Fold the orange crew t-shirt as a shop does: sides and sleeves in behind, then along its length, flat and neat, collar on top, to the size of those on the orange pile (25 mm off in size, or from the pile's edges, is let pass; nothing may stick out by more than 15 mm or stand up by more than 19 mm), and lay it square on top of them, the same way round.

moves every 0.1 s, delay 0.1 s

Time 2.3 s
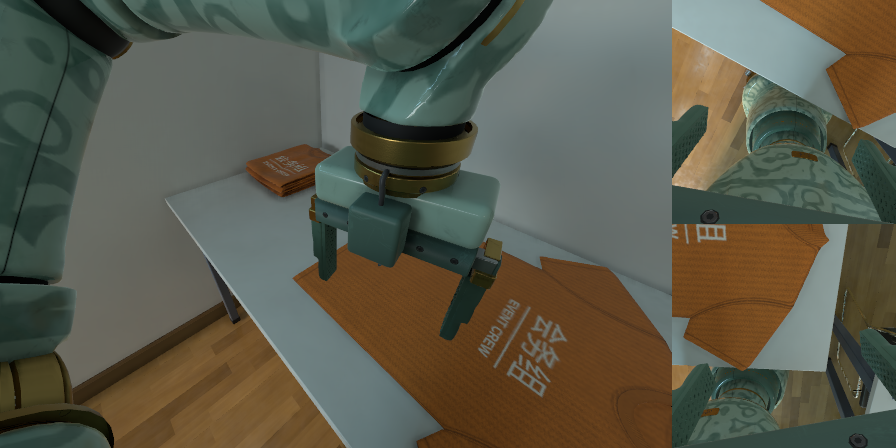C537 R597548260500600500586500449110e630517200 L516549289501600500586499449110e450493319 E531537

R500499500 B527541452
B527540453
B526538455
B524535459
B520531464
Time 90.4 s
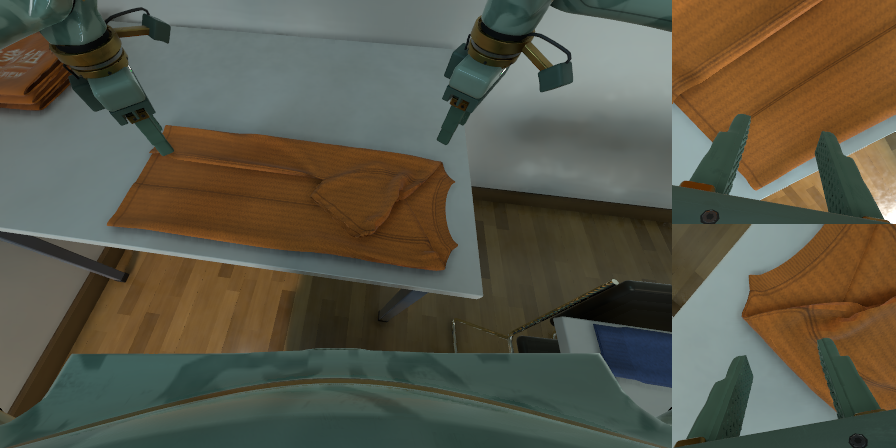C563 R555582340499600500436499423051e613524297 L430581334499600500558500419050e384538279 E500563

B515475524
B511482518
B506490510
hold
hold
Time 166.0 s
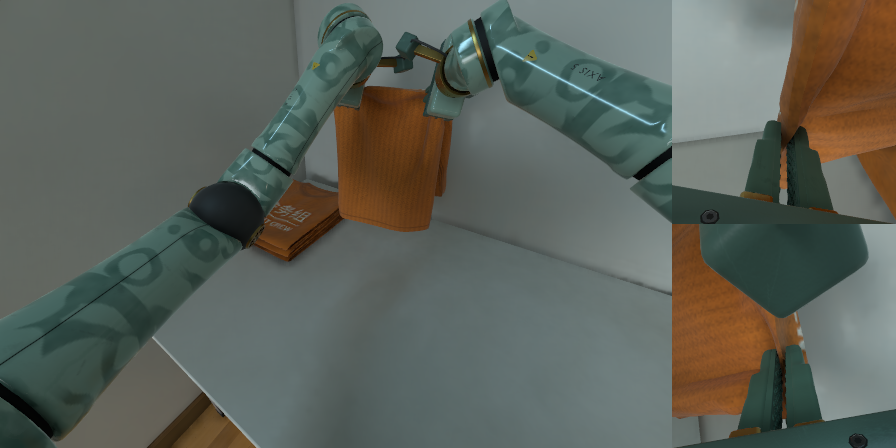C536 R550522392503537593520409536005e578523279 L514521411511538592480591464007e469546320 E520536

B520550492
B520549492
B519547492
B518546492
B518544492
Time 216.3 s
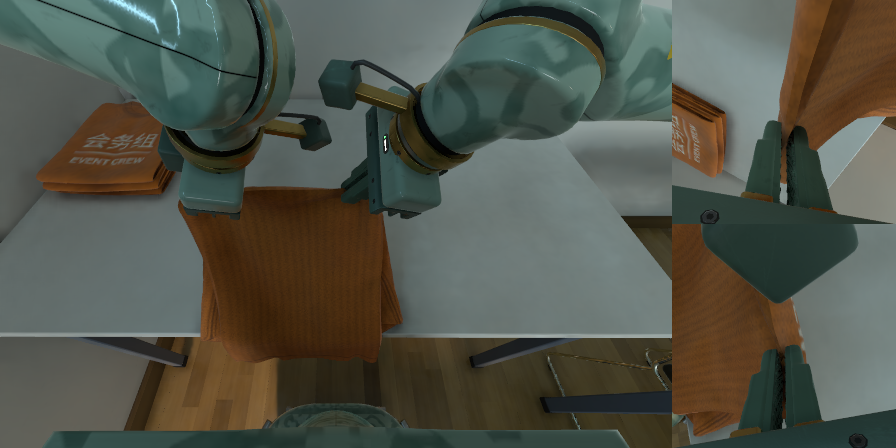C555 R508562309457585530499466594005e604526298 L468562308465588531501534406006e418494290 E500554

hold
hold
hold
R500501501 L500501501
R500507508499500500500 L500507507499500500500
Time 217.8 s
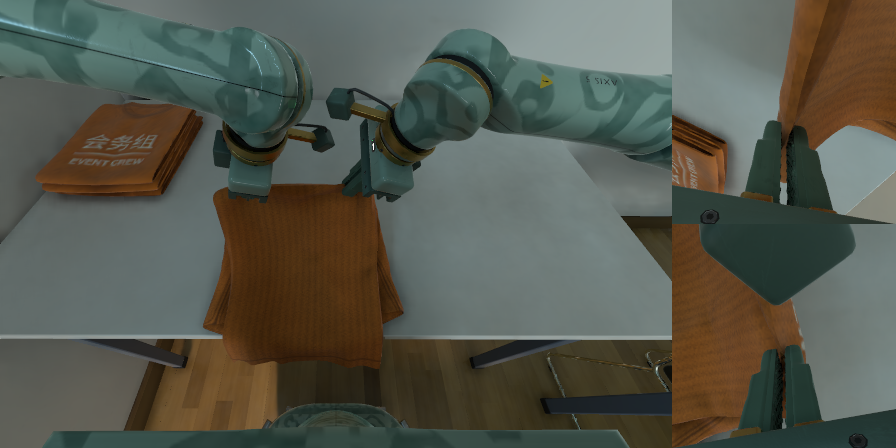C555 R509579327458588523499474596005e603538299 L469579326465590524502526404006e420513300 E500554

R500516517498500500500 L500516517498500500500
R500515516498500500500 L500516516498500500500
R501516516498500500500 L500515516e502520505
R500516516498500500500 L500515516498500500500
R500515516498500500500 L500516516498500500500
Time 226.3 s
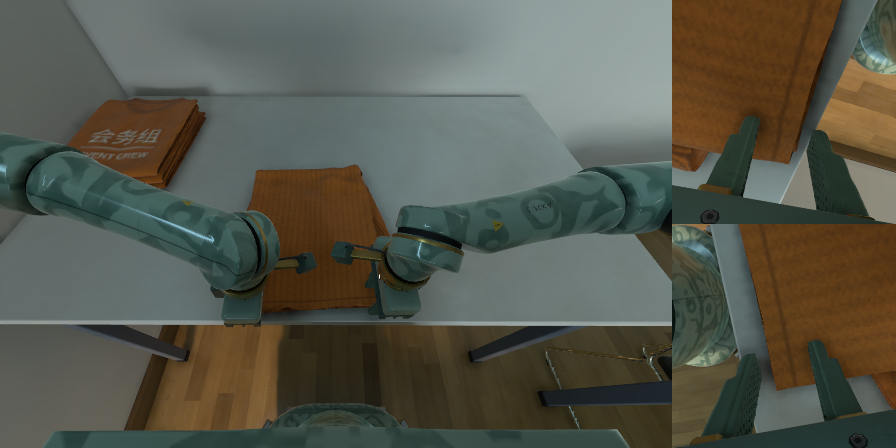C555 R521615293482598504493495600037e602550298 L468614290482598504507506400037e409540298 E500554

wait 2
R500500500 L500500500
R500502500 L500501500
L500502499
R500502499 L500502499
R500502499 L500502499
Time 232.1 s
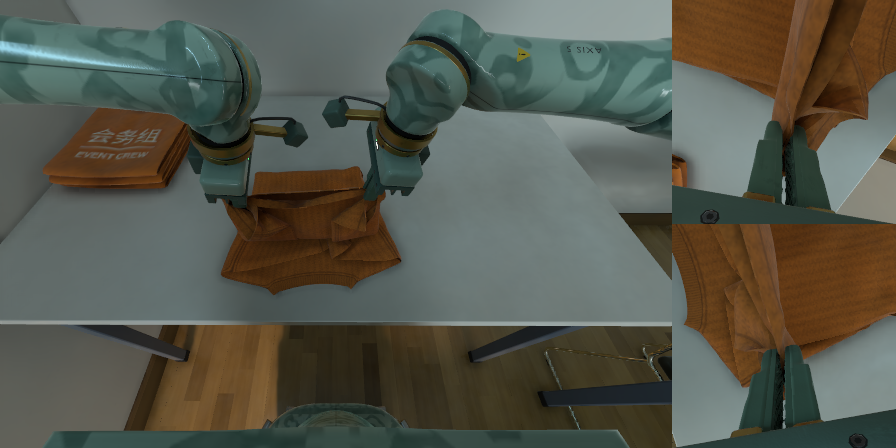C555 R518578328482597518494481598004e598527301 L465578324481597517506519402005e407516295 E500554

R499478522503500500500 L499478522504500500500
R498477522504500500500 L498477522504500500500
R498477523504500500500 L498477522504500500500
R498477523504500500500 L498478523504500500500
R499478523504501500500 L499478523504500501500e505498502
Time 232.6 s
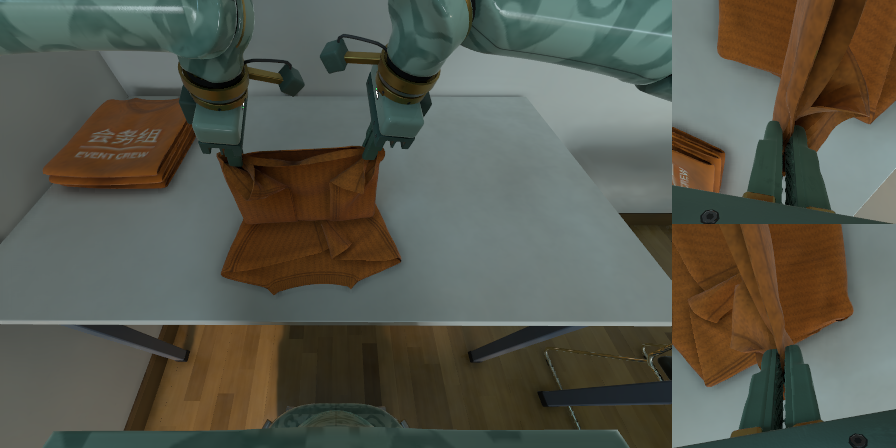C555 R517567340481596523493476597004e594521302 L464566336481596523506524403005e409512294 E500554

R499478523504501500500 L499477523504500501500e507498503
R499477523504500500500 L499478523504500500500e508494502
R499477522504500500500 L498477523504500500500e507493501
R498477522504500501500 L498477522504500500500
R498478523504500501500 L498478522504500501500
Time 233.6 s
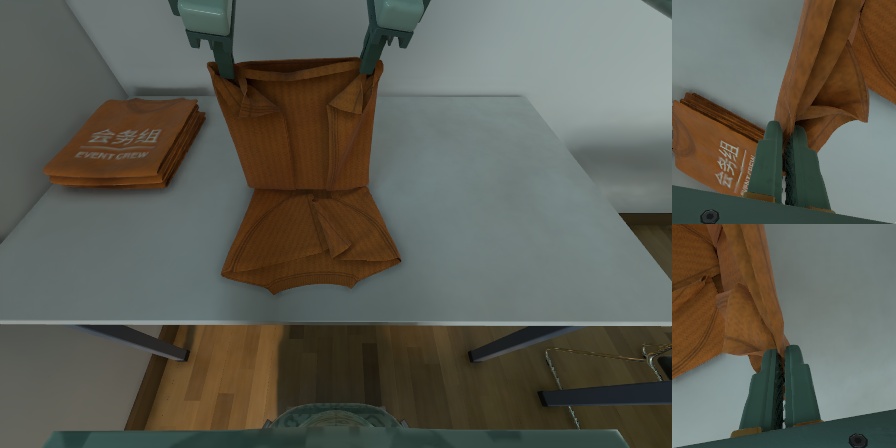C555 R515544364481592534494465593004e581510303 L462544360480592533506535407005e419507297 E500554

L500494505
hold
hold
hold
hold
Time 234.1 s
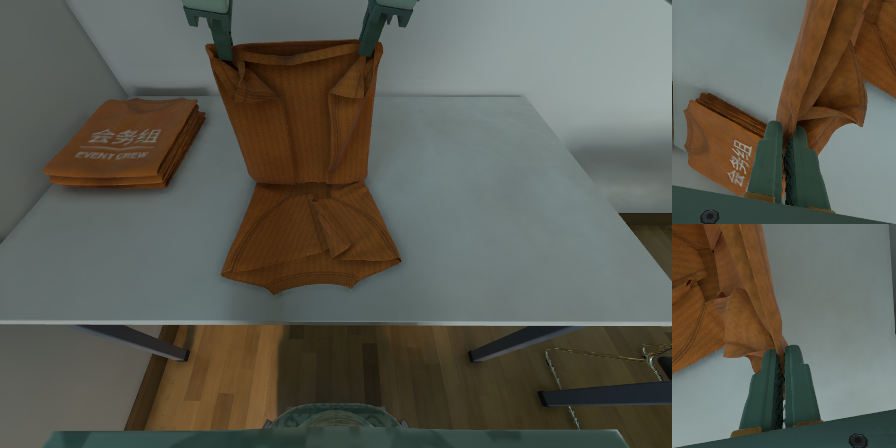C555 R515542367481592535494463593004e580509303 L462541363480592535506537407005e420507297 E500554

hold
hold
hold
hold
hold
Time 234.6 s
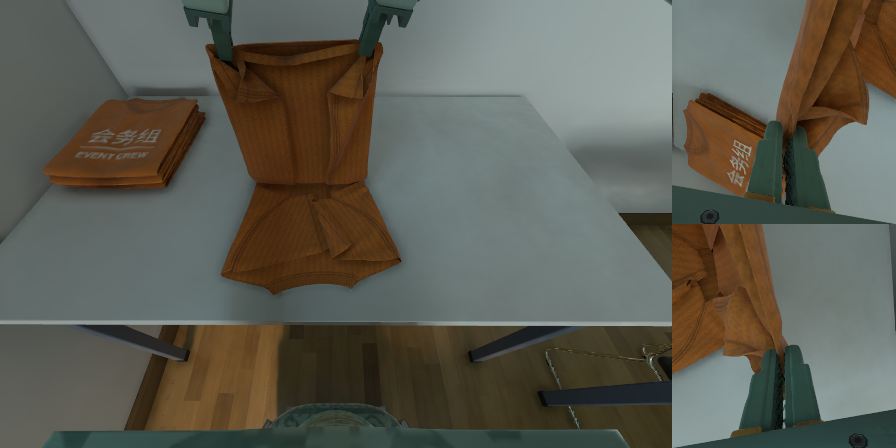C555 R515542367481592535494463593004e580509303 L462541363480592535506537407005e420507297 E500554

hold
hold
hold
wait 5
B501500500
B503500500
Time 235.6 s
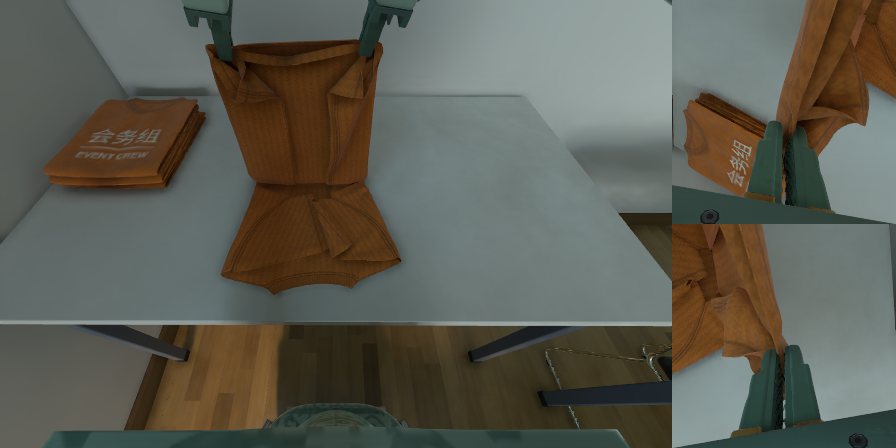C555 R515542367481592535494463593004e580509303 L462541363480592535506537407005e420507298 E500554

B505500500
B507501500
B509501500
B511501500
B513501500
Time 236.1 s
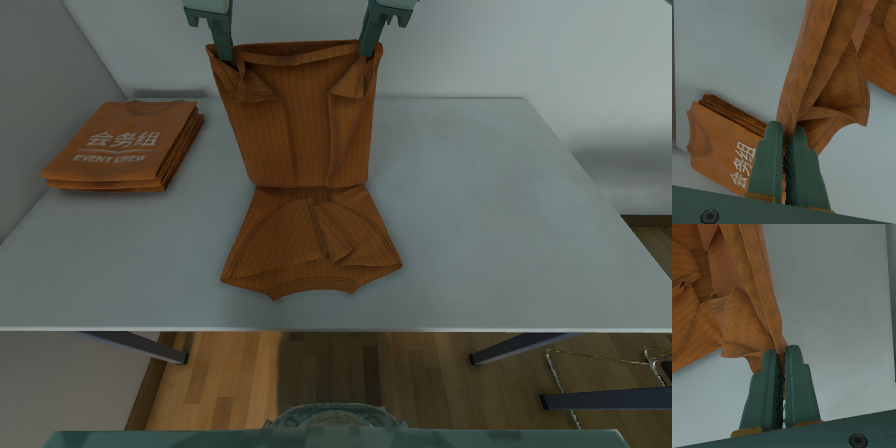C555 R515542367481592535494463593004e580509303 L462541363480592535506537407005e420507298 E500554

B516501500
R500499500 B517501500
B518502500
B519502500
B521502500
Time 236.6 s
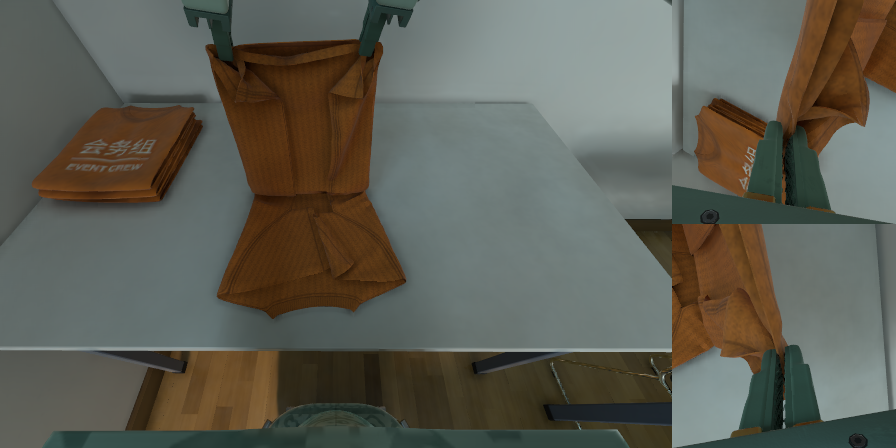C555 R515542367481592535494463593004e580509303 L462541363480592535506537407005e420507298 E500554

B521501500
B521501500
B521502500
B521502500
B521502500
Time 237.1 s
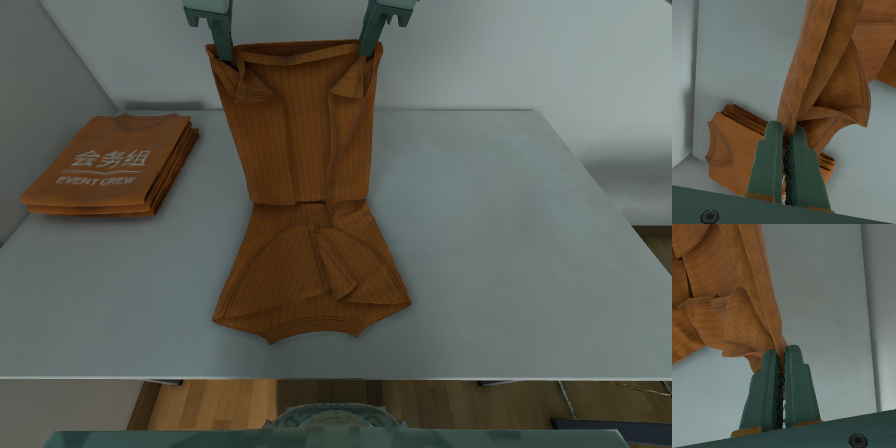C555 R515542367481592535494463593004e580509303 L462541363480592535506537407005e420507298 E500554

B520502500
B519502500
B518501500
B517501500
B515501500
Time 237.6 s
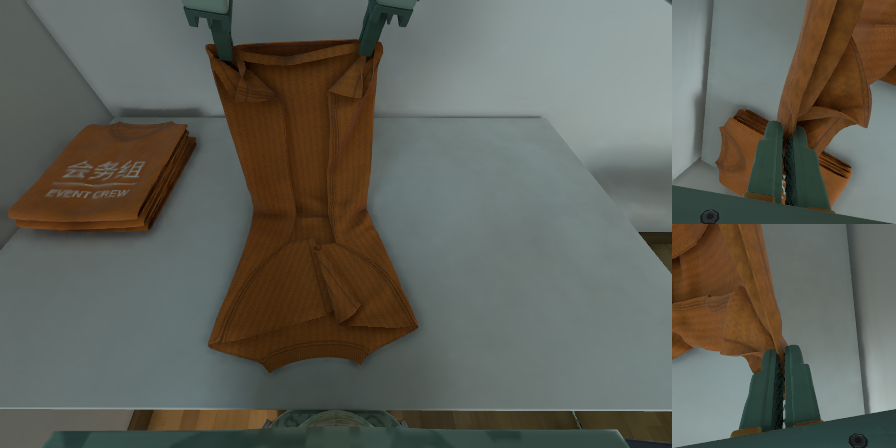C555 R515542367481592535494463593004e580509303 L462541363480592535506537407005e420507297 E500554

B513501500
B511501500
B510501500
B507501500
B505500500
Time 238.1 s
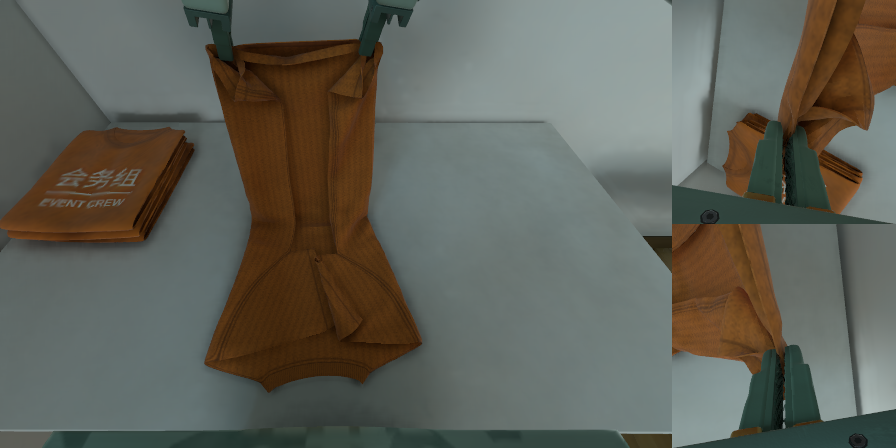C555 R515542367481592535494463593004e580509302 L462541363480592535506536407005e420507297 E500554

hold
hold
hold
hold
hold
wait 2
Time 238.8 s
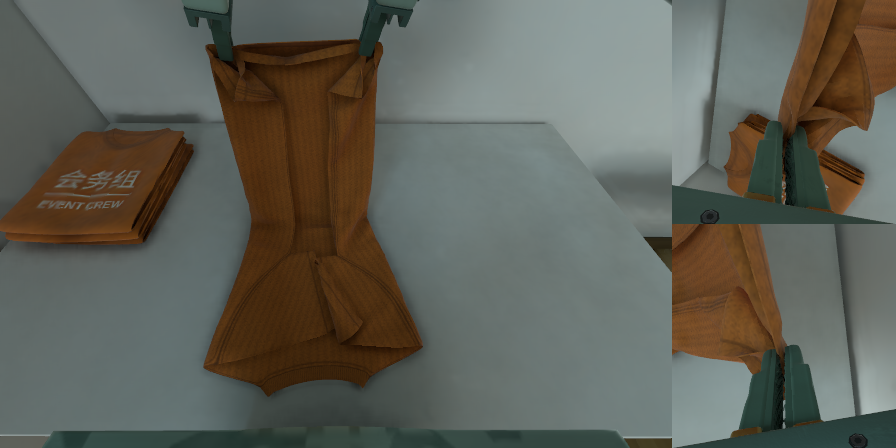C555 R515542367481592535494463593004e580509303 L462541363480592535506537407005e420507298 E500554

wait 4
R500507492497500500500 L500507491497500500500
R500515486493499500500 L500515484493499500500
R500519483491499500500 L500519480491498499500
R501519482491499500500 L500518480491499499500
R501516479492499499500 L501516478492499500500
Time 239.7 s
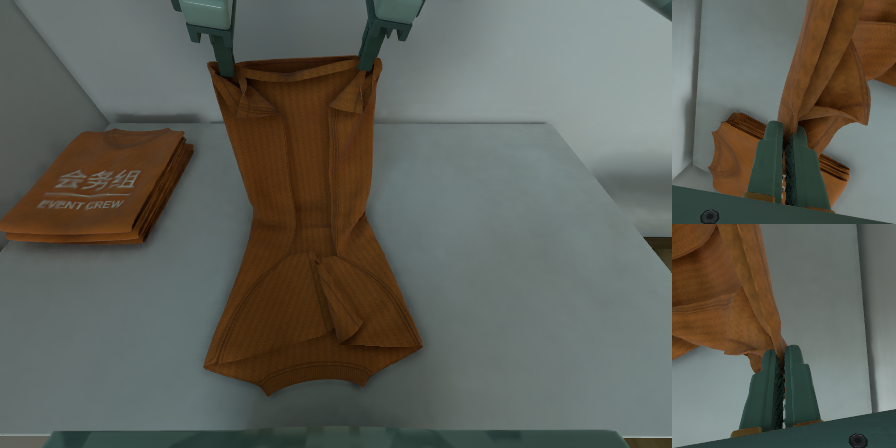C555 R515548362480595526493472596004e582512303 L462547357481595526508528404005e418508297 E500554

R501513476494499499500 L502513476494499500500
R502511475495500500500 L502511475495500500500
R502511476495500500500 L502511475495500499500
R502511476495500500500 L502511475494500499500
R502511475494500499500 L502511475494500500500
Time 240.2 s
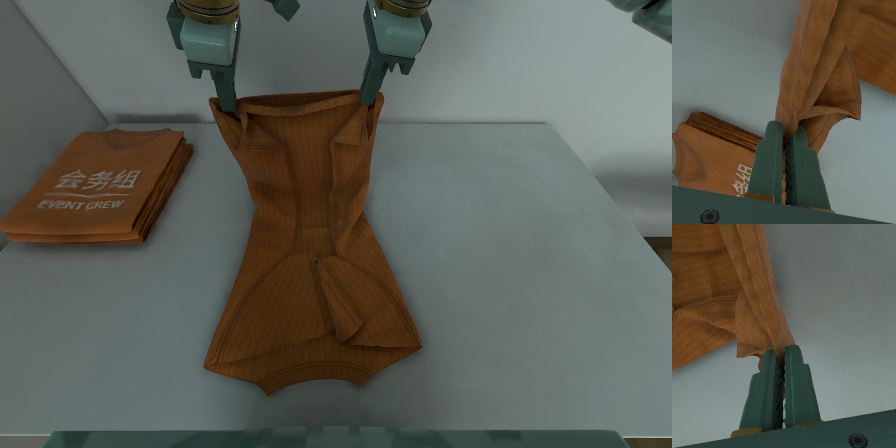C555 R516555350481597516492482598004e587515303 L464555345481597516508518402005e414508295 E500554

R502511475494500499500 L502510475495499500500
R502511475495500500500 L502511475495499500500
R502511475495500500500 L502511475495500499500
R502511476495500500500 L502511475495500499500
R502512476495499499500 L502511475494500499500
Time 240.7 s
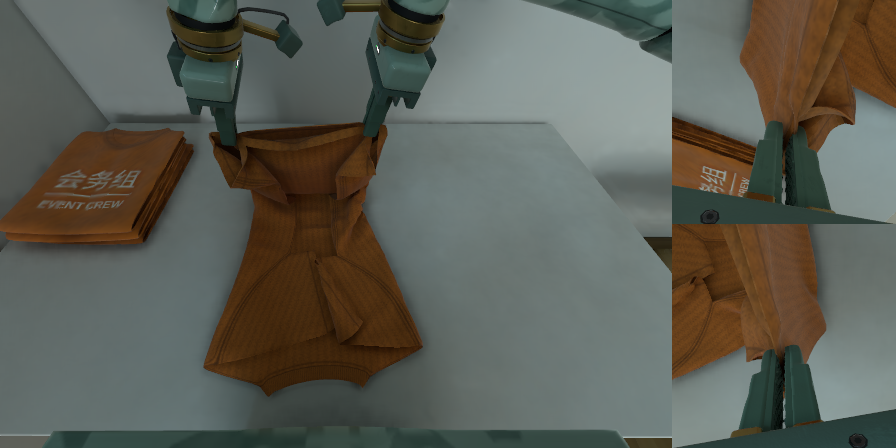C555 R517561337482598508492491599004e592518302 L465561332482598508509509401005e410508294 E500554

R502511476495499499500 L502511475494500500500
R502511475494500500500 L502511475495500500490
R502510476495500500500 L501510477495499500500
R501507485 L501506485
R501502494498500500500
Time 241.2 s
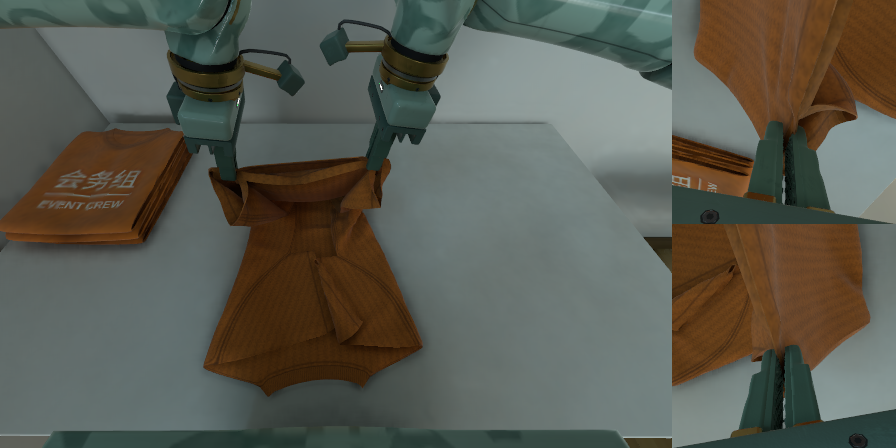C555 R518567326482598500491499600004e596522301 L466567320482598499509501400004e409509293 E500554

hold
hold
hold
hold
hold
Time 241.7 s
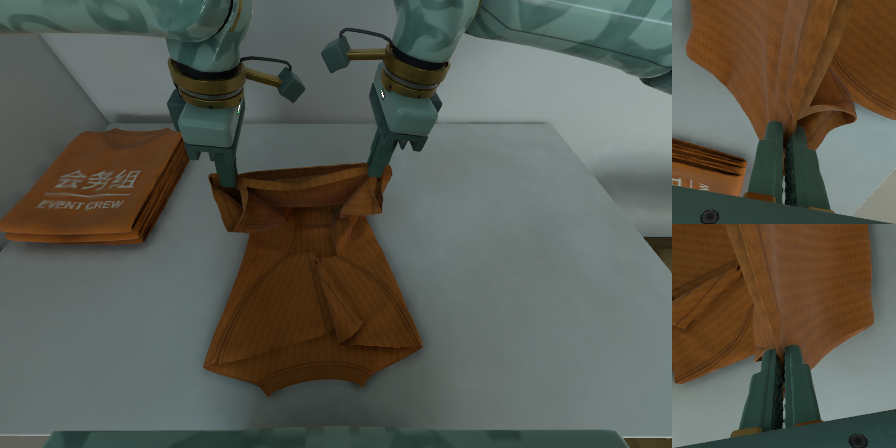C555 R518567325482598498491500600004e596522301 L466567320482598498509500400004e409509293 E500554

hold
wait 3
R499508502500500499500 L500509501
R499517505 L499518504500501499500
R499522506 L499522506
R499521506 L499521506
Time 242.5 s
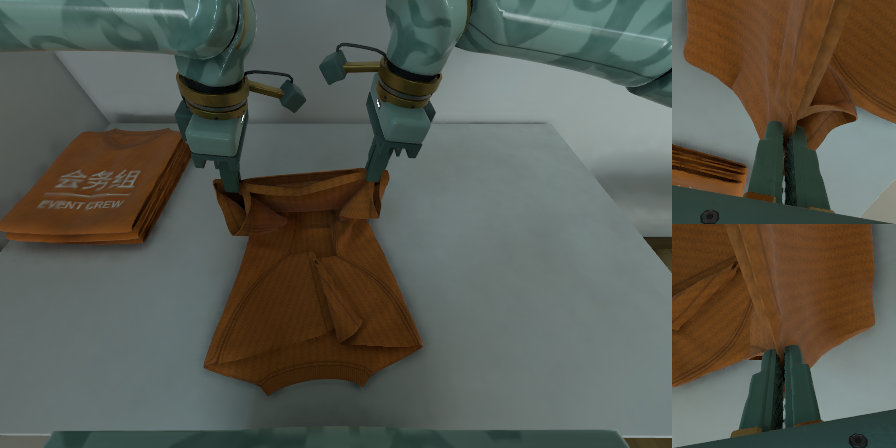C555 R518573327483599498491500600004e595525302 L466573321483599498509500400004e408513294 E500554

R500521505 L500521505
R500521506 L500521505
R499520511 L499520511
R498518517 L498518517
R498518520 L498518520500500500500
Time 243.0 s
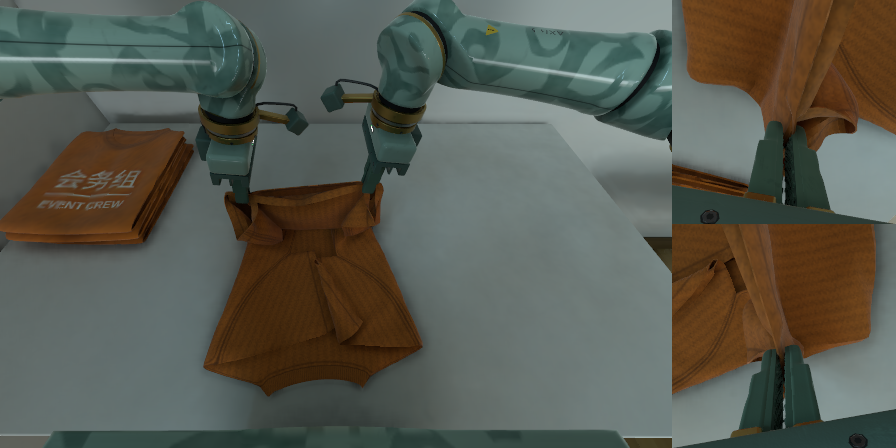C555 R517584332483599498491500600004e593531303 L465584327483599498509500400004e409521297 E500554

R498517521 L498517520
R499515520501500500500 L498516519
R499513519502500500500 L499514519502500500500
R498513518 L499512519
R498513518 L498512519
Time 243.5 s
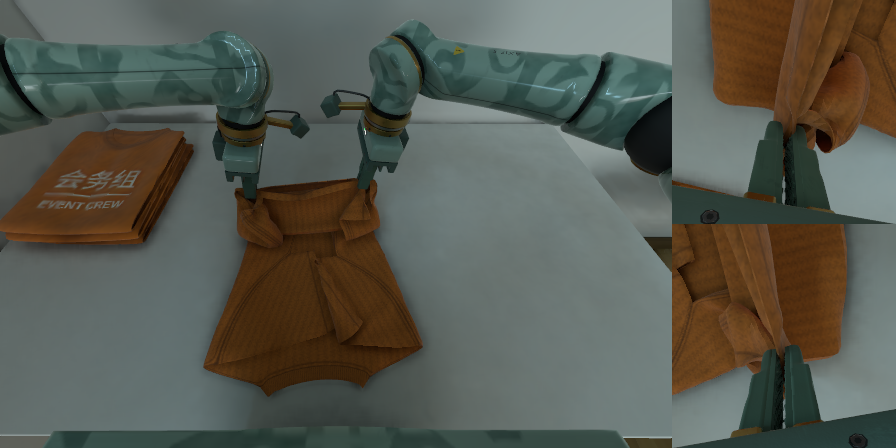C555 R516592343483599499491499600004e588535305 L464592337483599499509501400004e413528300 E500554

R499513519502500500500 L498513519502500500500
R498512519 L498513518
R498512519502500500500 L499513518502500500500
R498513519 L499513519
R499513519502500501500 L498513519502500500500
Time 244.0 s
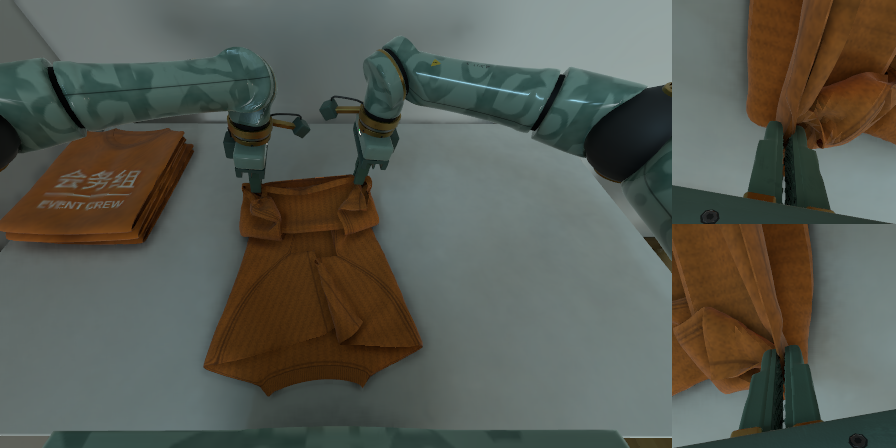C555 R515599353483599501490497600004e581539307 L463599347483598501509502400004e417535302 E500554

R499513519 L498512519
R498512519502500500500 L499513518502500500500
R498512519 L499513518
R498513519502500500500 L498513519502500500500
R499513519 L498512519
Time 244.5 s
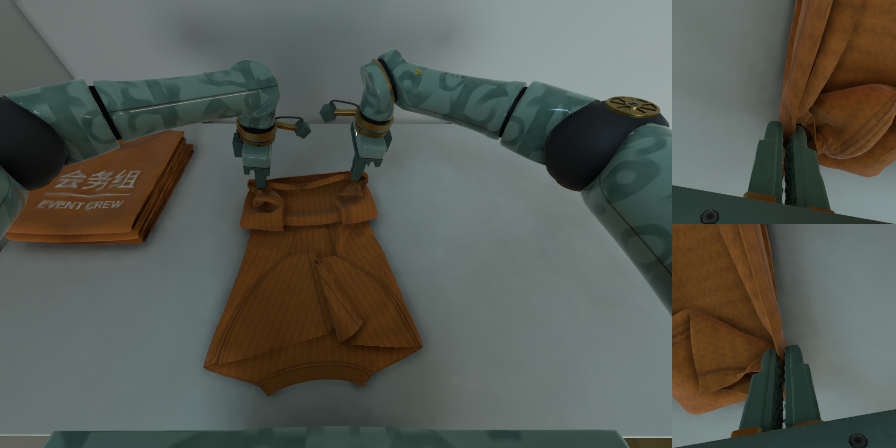C555 R515607363482598503490495599004e572543308 L462606358483598503509505401004e423541304 E500554

R499512519502500500500 L499512519502501500500
R498512518502501500500 L499512517
R499508511 L499508511502500501500
R499502504
L500499500501500500500
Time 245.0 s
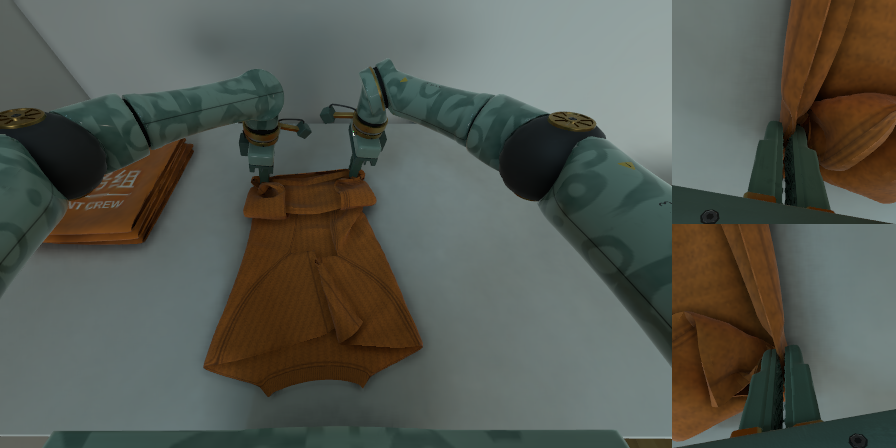C555 R514611370482598505491493599004e563546307 L461611365482598505509507401004e429545305 E500554

hold
hold
hold
R501504501 L501504500
R502509502500499500510 L501509502500499500510
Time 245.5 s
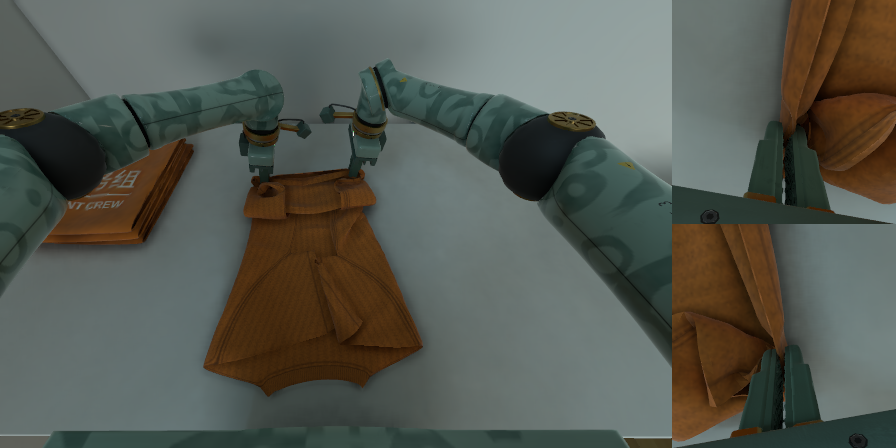C555 R514612371482598505491493599004e563547307 L461611365482598505509507401004e429545305 E500554

R501508501500499500505 L501508502500499500505
hold
hold
R500499499500501500510 L500499499500500500509
R500499500
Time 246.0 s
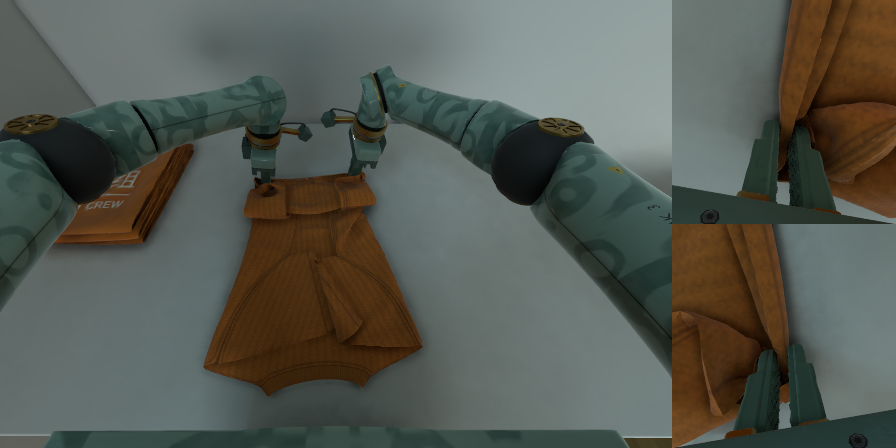C555 R514614371482598505491493599019e562548307 L462614365482598505510507401011e430546305 E500554

R500499500500500500500
hold
R500499499500500500509 L500499499500500500510
hold
R500498500 L500497499
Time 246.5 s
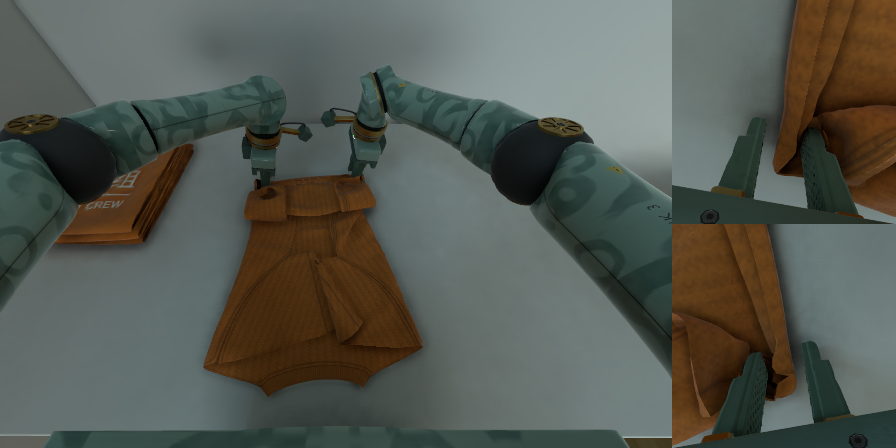C555 R514614371482598505491493599028e561548307 L462614365482598505510507401028e430546305 E500554

R500490500 L500489500
R500480499 L500480500
R501475499 L500475500
R500474498500500500503 L500475498
R500475491499500500500 L500475492499500500500
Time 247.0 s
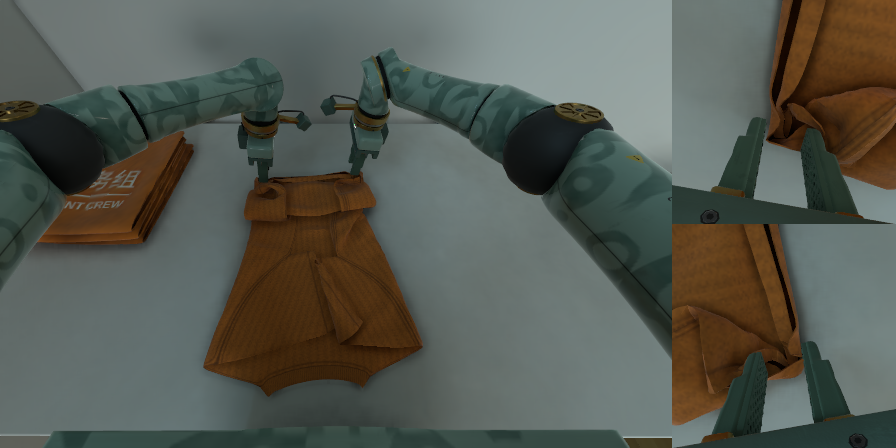C555 R514605371482598505491493599031e564543308 L462604365482598505510507401028e428541305 E500554

R501475484498500500500 L501475484498500500500
R502476480 L501475480497500500500
R502477481498500500500 L501477481
R501485487 L501486487498500500500
hold
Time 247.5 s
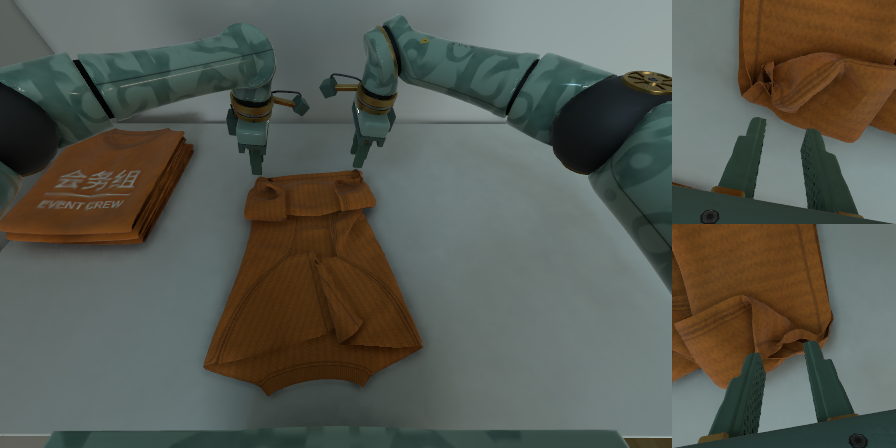C555 R515594363482598503491495599031e574536308 L462593358483598502509504401028e422534304 E500554

hold
L500499500
R500499499
L500499499
B496500500
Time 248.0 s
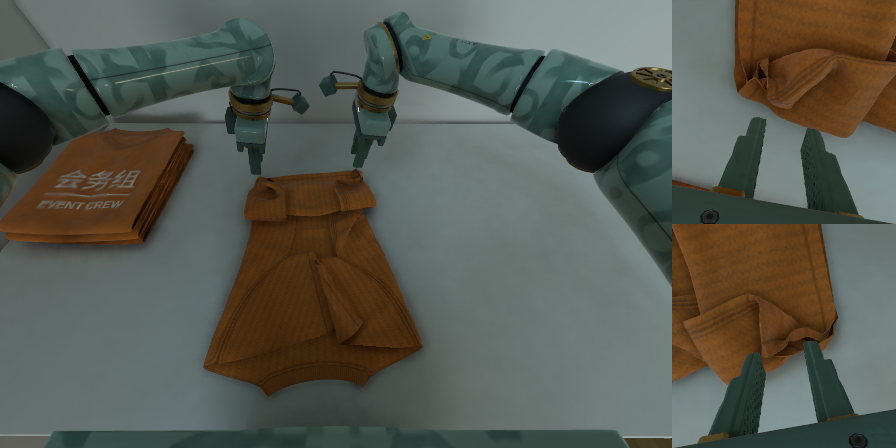C555 R515594363482598502491496600031e574536308 L462593357482598502509503400028e423534304 E500554

B484501500
B468503501
B455505500
B450506499
B452507498
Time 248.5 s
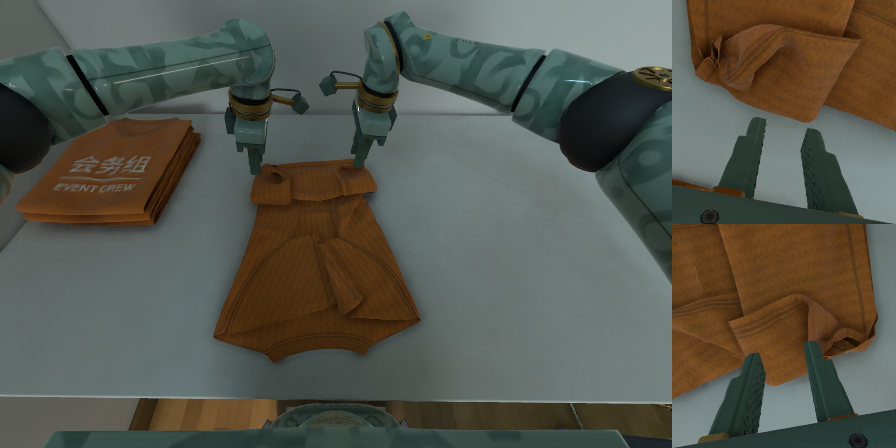C555 R515593363482598503491496599031e574536309 L462593357482598502509504400028e422534305 E500554

B463504501
B480501501
hold
R501501502499500500500
hold
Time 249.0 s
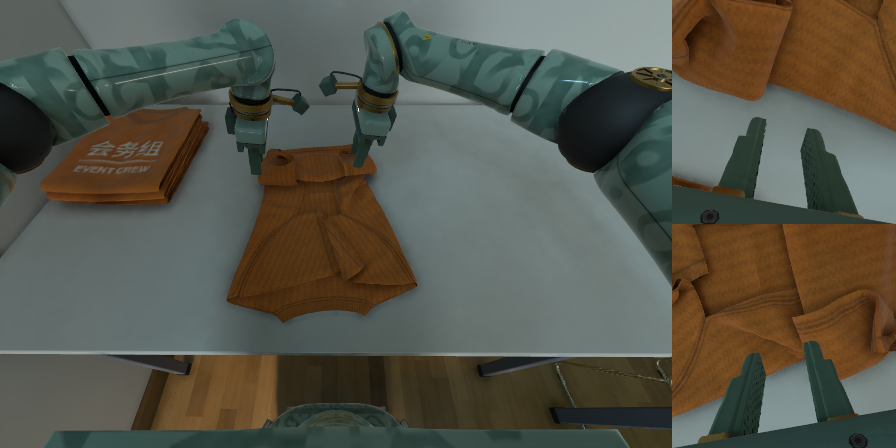C555 R515594363482598502491496600031e573536308 L462593357482598501509503400028e422534303 E500554

hold
hold
hold
hold
hold
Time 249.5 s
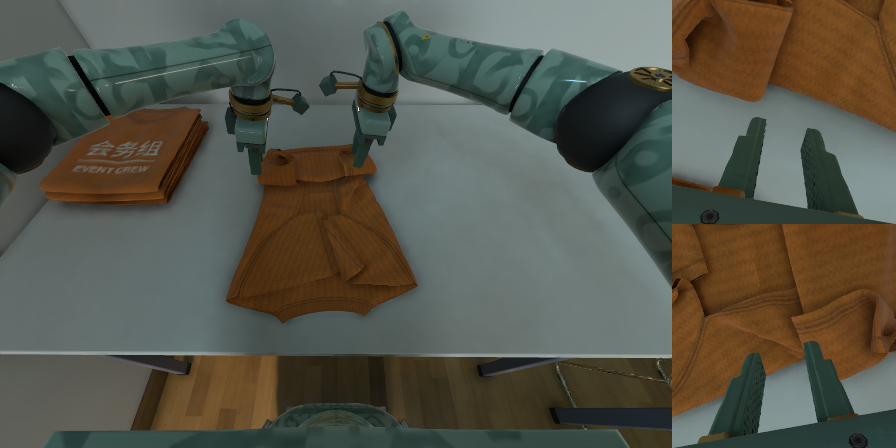C555 R515594363482598502491497600031e573536308 L462593357482598501509503400028e422534304 E500554

R501500483 L499499482500500498496
R501502468 L499499466500500496492
R501502459499500500500 L498499457500500495500
R501502459 L498499457499500494496
R502503459 L497500457499500494500
